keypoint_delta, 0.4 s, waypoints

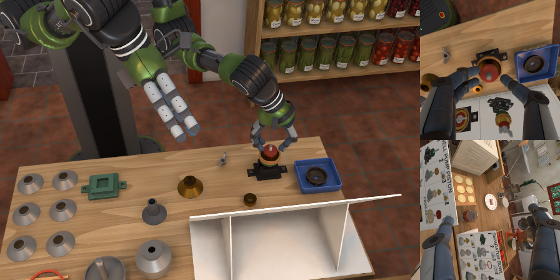R -38 484 459, 55 57 -61, -1 -73 -69, 126, tips 0 -75 146, 12 74 147, -12 74 147. L 157 852 744, 0 100 0, 98 0 -22, 36, tips 0 27 145, 12 -26 147, -12 -26 147. Camera 968, -1 74 67, 100 1 0

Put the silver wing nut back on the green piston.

R500500500 L471470507489500503510500498t500496499i500505499m500505499
